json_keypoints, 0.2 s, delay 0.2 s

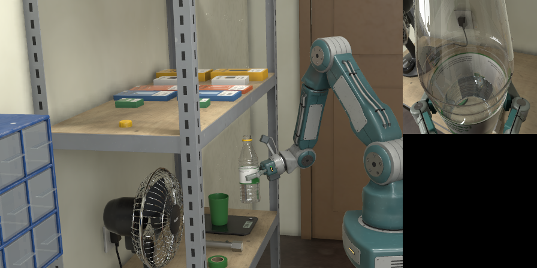R 396 -295 260, 94 22 -26, 20 -97 -11, 57. Camera 497 1683 862, 2 -97 -23, -100 -1 -4
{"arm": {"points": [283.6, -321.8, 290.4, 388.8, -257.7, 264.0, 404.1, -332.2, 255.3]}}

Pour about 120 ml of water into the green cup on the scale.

{"arm": {"points": [253.5, -269.2, 351.4, 346.2, -190.3, 321.9, 374.1, -256.2, 320.2]}}
